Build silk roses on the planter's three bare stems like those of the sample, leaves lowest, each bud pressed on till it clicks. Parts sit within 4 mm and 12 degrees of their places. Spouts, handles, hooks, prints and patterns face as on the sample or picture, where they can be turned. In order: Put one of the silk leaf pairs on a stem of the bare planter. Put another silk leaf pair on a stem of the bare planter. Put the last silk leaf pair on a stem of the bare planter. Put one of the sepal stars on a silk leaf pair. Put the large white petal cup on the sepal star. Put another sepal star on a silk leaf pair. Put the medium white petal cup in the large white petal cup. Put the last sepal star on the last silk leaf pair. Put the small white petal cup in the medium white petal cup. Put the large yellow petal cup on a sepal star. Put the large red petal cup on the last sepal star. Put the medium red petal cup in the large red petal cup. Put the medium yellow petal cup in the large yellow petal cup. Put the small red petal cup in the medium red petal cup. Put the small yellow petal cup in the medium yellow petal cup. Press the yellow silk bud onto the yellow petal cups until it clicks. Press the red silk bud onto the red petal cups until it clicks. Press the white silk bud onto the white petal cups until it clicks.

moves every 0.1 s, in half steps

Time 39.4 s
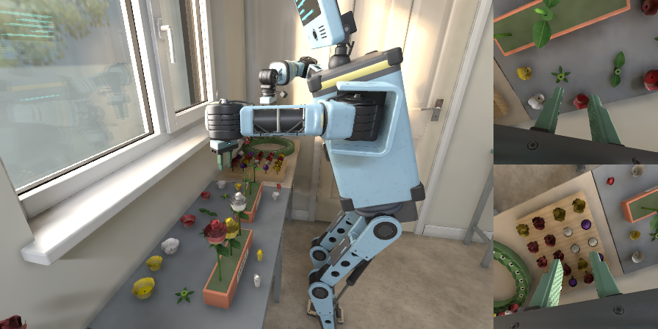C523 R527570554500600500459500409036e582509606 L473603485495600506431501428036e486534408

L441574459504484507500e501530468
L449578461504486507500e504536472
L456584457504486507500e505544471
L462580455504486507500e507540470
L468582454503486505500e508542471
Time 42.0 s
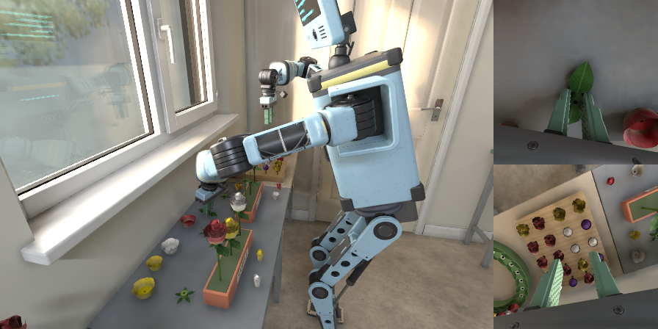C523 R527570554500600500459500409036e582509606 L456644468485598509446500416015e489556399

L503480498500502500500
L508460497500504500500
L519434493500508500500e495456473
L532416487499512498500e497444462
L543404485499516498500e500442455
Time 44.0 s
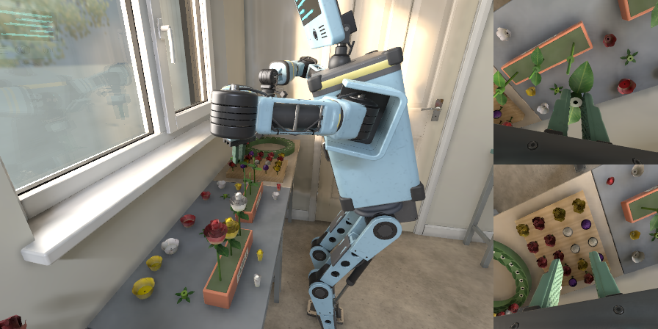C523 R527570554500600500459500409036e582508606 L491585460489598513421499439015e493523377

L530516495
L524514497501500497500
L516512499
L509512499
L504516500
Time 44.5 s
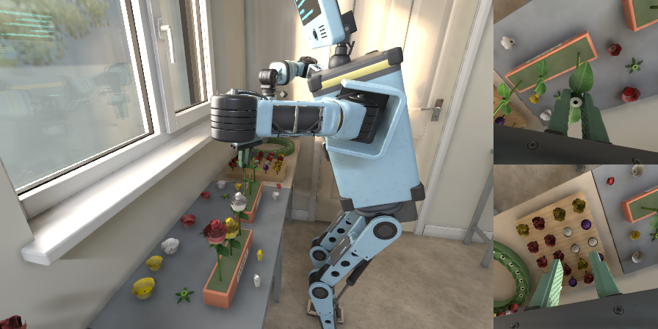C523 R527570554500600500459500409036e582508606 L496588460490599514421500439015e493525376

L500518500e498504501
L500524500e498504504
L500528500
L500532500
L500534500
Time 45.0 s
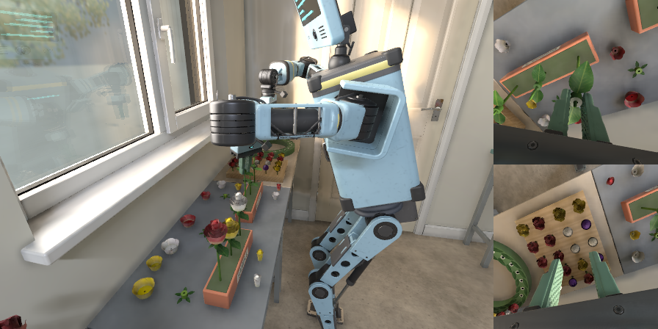C523 R527570554500600500459500409036e582509606 L496596460490599514421500439015e493528377

L500534500
L500532500
L500526500
L500516500
L500508500
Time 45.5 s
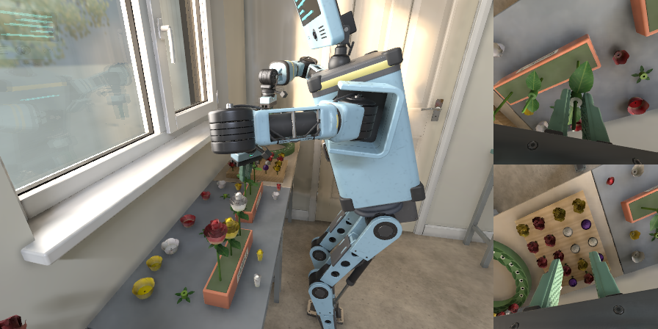C523 R527570554500600500459500409036e582509606 L496602460490599514421500439015e492532378

hold
hold
L500500500500502500515
hold
hold
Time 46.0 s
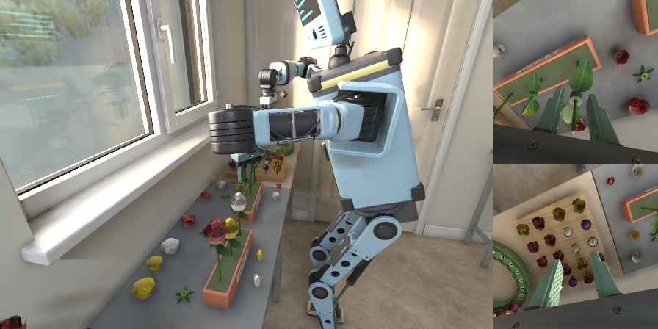C523 R527570554500600500459500409036e582509606 L496603460490599514420500440030e492532378

hold
R497502499 L500496500
R488514489 L500476500
R475530475500502500500 L500454500
R459548462 L500442500
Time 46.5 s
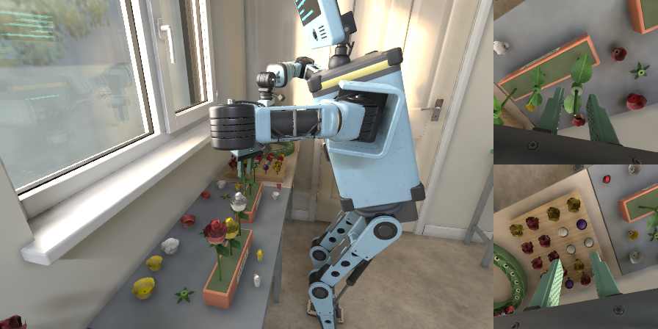C523 R523575550500600500458500409036e577509605 L496596460490599514420500440030e492530377

R449562452500504500500 L496440498500498500500e507462496
R444568448 L489450490500494500500
R442570449499504503500 L479462478500490500503
R444572448499506503500e421522453 L459470457500484500500
R443570446 L438472440500476500508
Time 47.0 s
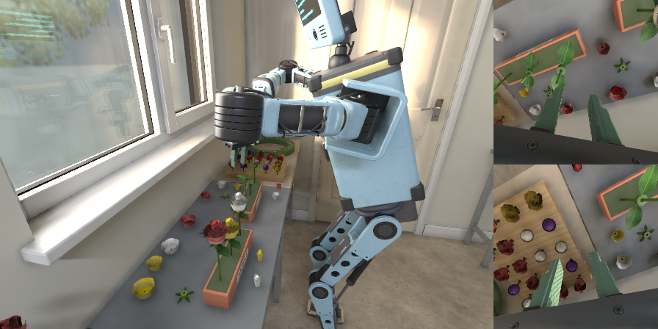C523 R507593536500600500455500411036e554512594 L490584453488598513427500432040e496523371

R441568447500504500500 L429490432500470500500
R441568447500506500500 L426512431498468501510
R443570446 L425534434498466501500e520516468
R445568447499504503500 L428550441500466500510e516518473
R447568446499506503500 L433560450500464500500
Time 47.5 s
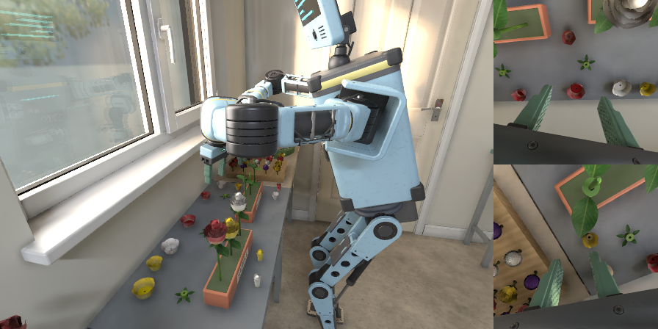C523 R492612522500600500451500413036e536524578 L470591436485599509452500412061e503527359

R446568444 L438568454498464501509
R446570444500504500500 L441574459498466501500
R446568444500506500500 L441576462501464502506
R447564446499504503500e470552422 L440576465501464502500
R451562448499504503500 L438576466500466500500
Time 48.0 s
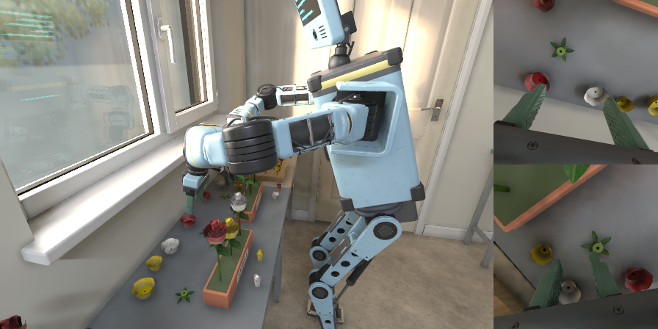C523 R477631507500600500447500415036e525539558 L453612425483599503484500401076e502535360

R461548461 L435574465500466500500e484526524
R474532474 L434572466501468502500e483526530
R485516488 L432566467499470503500
L437560467498474501500
L451550474500480500500
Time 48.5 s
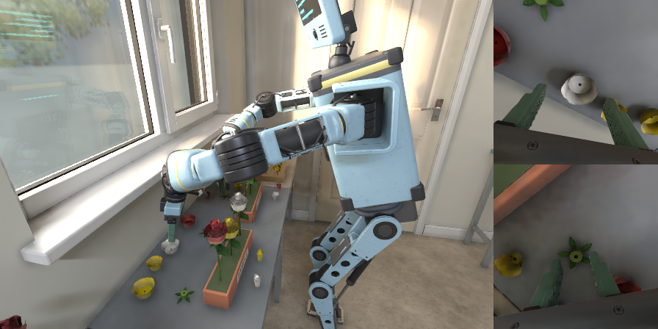C523 R472637502500600500446500416036e523547547 L435630416484599497512499401076e497544369

L464534485501486502500
L481516493
hold
hold
hold
R498516501500508500500
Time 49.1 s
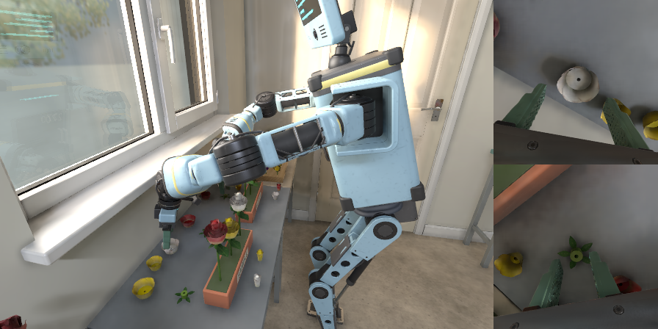C523 R472637502500600500446500416036e523547547 L432633414483598497516500401076e496547372

R498530501500514500500
R500528500500510500500
R498516501500504500500
R500508500
R500506500
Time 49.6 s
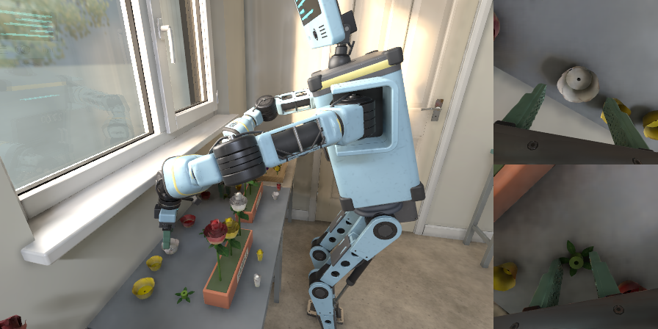C523 R472642502500600500440500420036e523551546 L432633414483598497516500401076e496547372

hold
hold
R499498498500500500479
hold
R500500500
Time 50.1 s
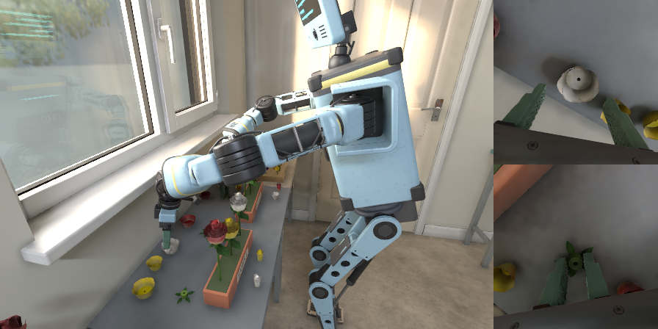C523 R472643502500600500440500420017e523551545 L432633414483598497516500401076e496547372

hold
R501498502500500500497
R503478501
R504456500500498500500
R516432499500496500500
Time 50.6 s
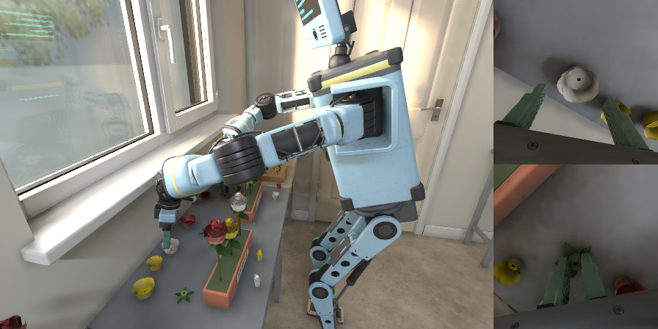C523 R472638502500600500441500419016e523548547 L432633414483598497516500401076e496547372

R529418498500494500500
R538412497500490500500
R546412497499490498500
R550412497499490498500e512428535
R552414496502490499500e514430529
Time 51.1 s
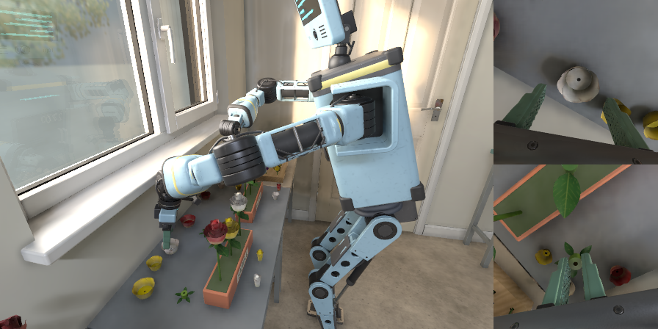C523 R483615501499600500448499415016e525529558 L432633414483598497516500401076e496547372

R555416494502490499500e517438527
R556420495499490498500e520446528
R557422497499490498500
R559432500501492497500
R548444501499494498500
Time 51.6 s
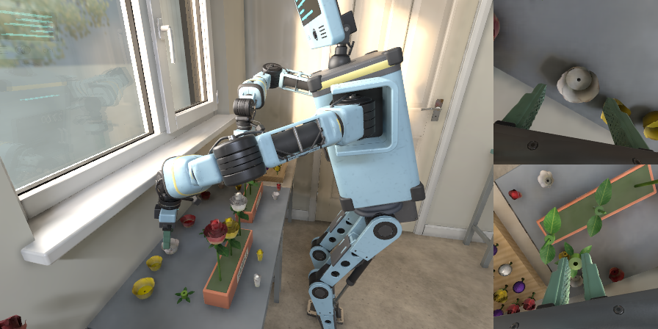C523 R499593500499600500456500410016e531514566 L432633414483598497516500401076e496547372

R535462499
R519482500
hold
hold
hold
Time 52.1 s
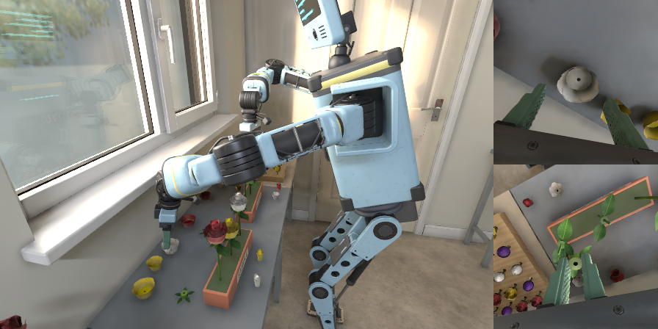C523 R504588500500600500457500410016e533511568 L432633414483598497516500401076e496547372

R506508513500504500500 L504518500
R513518528500510500500 L506538498
R514522529500512500500 L506538498
R509518522500508500500 L500526500
R506516513502504499500 L499514498
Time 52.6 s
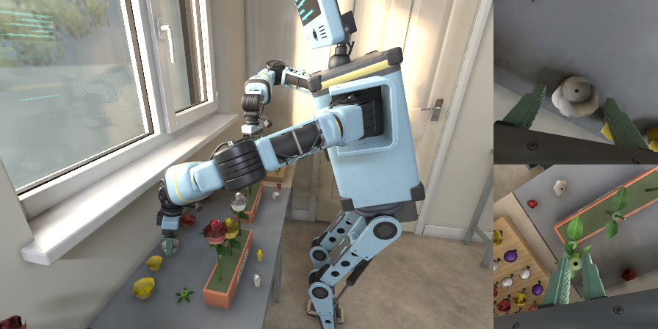C523 R506592506500600499451499413016e535513573 L433640414483598497516500401076e496551373

R503516508502504499500e501498502 L500508500
R500518504
R501520502
R500526500
R500530500
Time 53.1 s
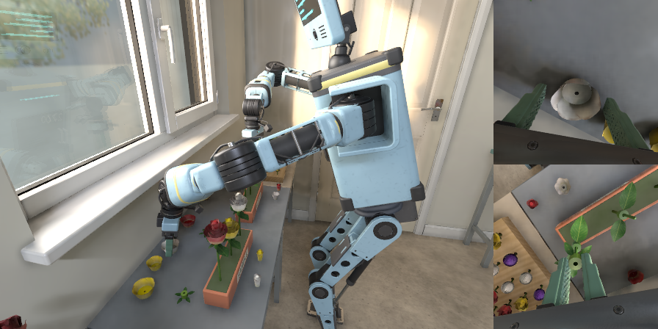C523 R506597507501600500449500414016e534514572 L433641414483598497516500401076e496551374

R500534500
R500534500
R500528500
R500520500
R500512500
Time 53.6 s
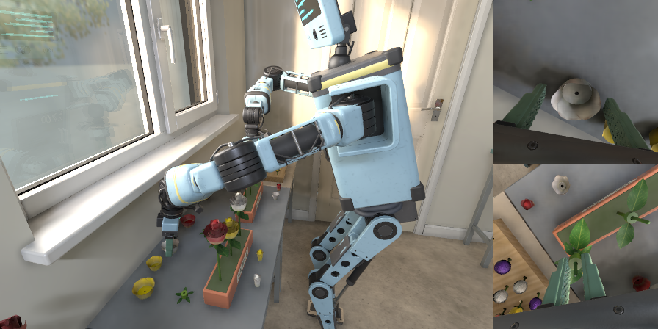C523 R506605507501600500449500414016e533519571 L433641414483598497516500401076e496551374

hold
hold
hold
R500498500500500500516 L500500500500500500476
hold
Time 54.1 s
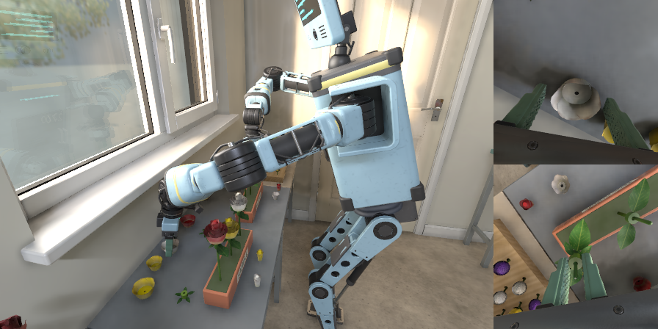C523 R506606507501600500449500414025e532519571 L433641414483598497516500401072e496551374

R500500500
hold
L500502500500500500493
hold
R500488500 L501494502
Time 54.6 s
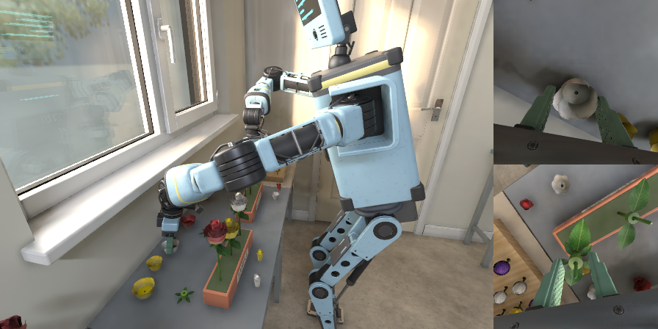C523 R506606507500600500449500414032e532519571 L433641414483598497516500401052e496551374

R500466500 L504482502e498484497
R500450500 L511470514500498500490
R501452502 L525464536500496500490
R505456516500498500500 L541462554500496500500
R507472519501496502500 L528472541
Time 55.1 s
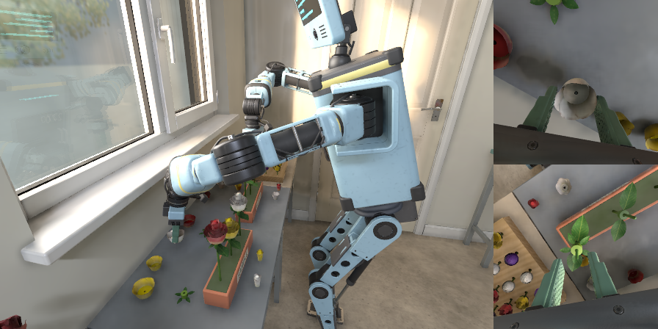C523 R507595508500600500450500414032e536514574 L438633421483598497518500402049e495546372

R504488510 L512490516500498500503
R500500500500500500500 L501500502
hold
R500500500
hold
